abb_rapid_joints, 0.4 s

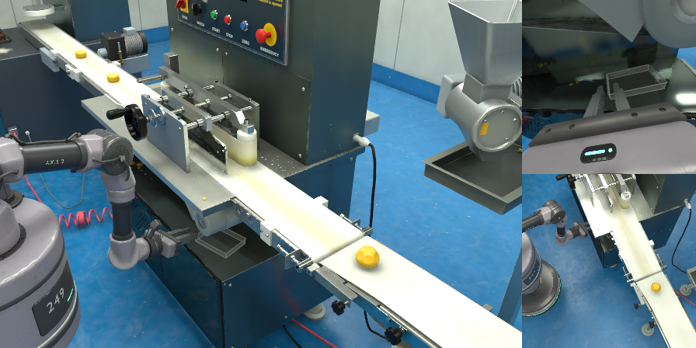R joints -64 101 87 33 -96 30, 297 508 48, 48 82 -30, 86 -50 0, 21. Torso joints 20. Camera 700 -698 1025, -12 85 -52, 99 15 0
MoveAbsJ [-64.1,100.7,86.7,33.1,-95.6,29.5], vmax, fine, tool0;
g_MoveTo 21.0;
Set_torso [19.5];

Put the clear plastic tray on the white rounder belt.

MoveAbsJ [-64.6,101.5,81.8,31.6,-90.3,27.0], vmax, fine, tool0;
